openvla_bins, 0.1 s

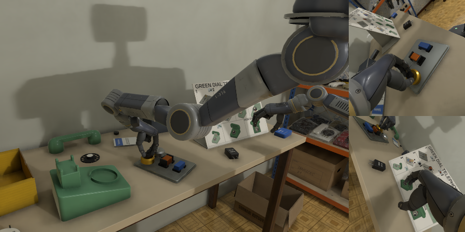R 391 46 1033, -25 77 59, -92 -39 11, 63, tips 14 7 125, 24 85 125, 6 86 126, -9 40 66, -21 39 59. L -101 137 893, -5 94 35, -85 14 -51, 14, tips 20 -30 124, 22 -62 126, 5 -55 124, -10 -43 56, -22 -42 51. Base. Camera 489, 5 -94 -34

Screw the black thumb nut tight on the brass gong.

128 128 128 128 128 128 168 128 128 128 128 128 128 128 128 128 128 128 128 128 128 128 128 126 128 129 127 127 1 128 128 128 128 128 128 128 127 128 128 128 128 128 128 128 128 128 128
